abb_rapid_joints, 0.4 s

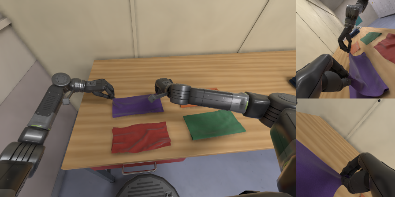R joints 67 43 -85 111 18 -61 73, 529 -111 886, 28 6 -96, 94 19 29, 0, tips 15 45 122, 22 55 126, 4 53 124, -13 49 122, -27 51 109. L joints 42 28 -24 70 100 -80 -74, 523 136 887, 4 -49 -87, -8 87 -49, 0, tips 15 -43 125, 20 -54 127, 5 -45 123, -12 -47 122, -28 -49 109. Torso joints 302. Base. Head -6 49. Camera 87 -8 1388, 63 -7 -77, -10 -99 0
T_ROB_R: MoveAbsJ [66.5,42.6,-84.7,111.2,17.7,-61.0,72.8], vmax, fine, tool0;
T_ROB_R: g_MoveTo 0.0;
T_ROB_R: Set_thumb [15.3,45.1,122.0];
T_ROB_R: Set_index [21.7,54.8,125.8];
T_ROB_R: Set_middle [3.9,52.9,123.7];
T_ROB_R: Set_ring [-12.8,49.1,121.6];
T_ROB_R: Set_little [-27.2,51.1,109.2];
T_ROB_L: MoveAbsJ [42.0,27.5,-24.4,69.7,100.3,-80.2,-73.8], vmax, fine, tool0;
T_ROB_L: g_MoveTo 0.0;
T_ROB_L: Set_thumb [14.9,-42.9,125.1];
T_ROB_L: Set_index [19.9,-54.4,126.7];
T_ROB_L: Set_middle [4.7,-44.6,123.1];
T_ROB_L: Set_ring [-12.2,-47.3,121.7];
T_ROB_L: Set_little [-27.8,-48.6,108.7];
Set_torso [302.1];
Set_base [0.0,0.0,0.0];
Set_head [-5.8,48.6];

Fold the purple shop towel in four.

T_ROB_R: MoveAbsJ [61.8,39.4,-84.3,103.8,8.5,-56.7,76.5], vmax, fine, tool0;
T_ROB_R: Set_thumb [17.7,60.5,115.0];
T_ROB_R: Set_index [20.2,41.8,120.5];
T_ROB_R: Set_middle [4.2,49.8,122.2];
T_ROB_R: Set_little [-27.1,51.1,109.2];
T_ROB_L: MoveAbsJ [46.3,23.6,-26.2,56.9,98.2,-80.9,-81.5], vmax, fine, tool0;
T_ROB_L: Set_thumb [17.7,-67.9,114.3];
T_ROB_L: Set_index [19.5,-35.3,119.9];
T_ROB_L: Set_middle [4.3,-42.1,122.1];
T_ROB_L: Set_little [-27.7,-48.6,108.8];
Set_base [0.1,0.0,0.0];
